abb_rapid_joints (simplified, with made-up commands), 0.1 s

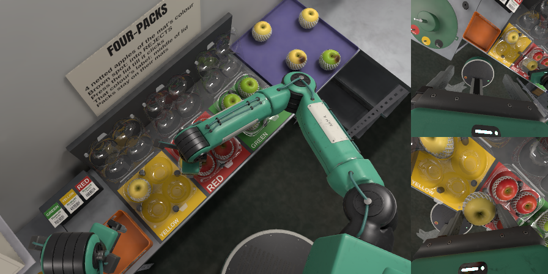R joints 61 49 -59 114 72 -103 36, 539 -245 138, 7 -1 -100, 38 -93 3, 74. L joints 113 24 -87 89 -69 103 -113, 576 73 406, 0 0 -100, 0 -100 0, 110. Torso joints 677. Base. Camera 380 -12 1193, 13 -29 -95, -92 -40 0
T_ROB_R: MoveAbsJ [60.9,48.7,-58.8,114.5,72.1,-103.3,35.5], v10, fine, tool0;
T_ROB_R: g_MoveTo 73.9;
T_ROB_L: MoveAbsJ [113.0,24.5,-86.9,88.5,-69.1,102.7,-113.0], v10, fine, tool0;
T_ROB_L: g_MoveTo 110.0;
Set_torso [676.9];
Set_base [0.0,0.0,0.0];

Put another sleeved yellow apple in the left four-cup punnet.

T_ROB_R: MoveAbsJ [65.6,41.9,-64.3,110.5,72.1,-102.2,39.7], v400, fine, tool0;
T_ROB_R: g_MoveTo 70.1;
T_ROB_L: MoveAbsJ [113.0,24.5,-86.9,88.6,-69.1,102.7,-113.0], v10, fine, tool0;
